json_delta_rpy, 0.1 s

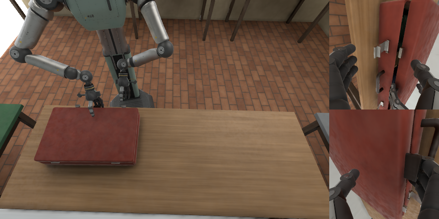R 477 -175 138, 58 -1 -82, -80 20 -57, 96, tips 0 -57 145, 23 56 146, 0 57 146, -23 55 147. L 399 13 119, 69 -18 -71, 68 -18 71, 102, tips 0 61 145, 23 -59 147, 0 -59 147, -23 -60 147. Base. Camera 1129 145 1100, -50 12 -86, 22 98 1

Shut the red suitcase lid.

{"right": {"position": {"x": -0.1, "y": 0.1, "z": -3.1}, "grip": 0.64}}
